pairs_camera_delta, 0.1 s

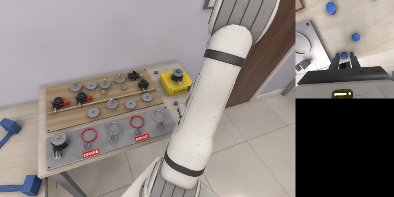R 185 114 838, -6 65 76, 99 -6 13, 33. Base. Camera 1594, 6 -65 -76

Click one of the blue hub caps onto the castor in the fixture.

position x=+0 y=+0 z=+0 grip=-22 | base forward=+0 left=+0 turn_left=+0.0
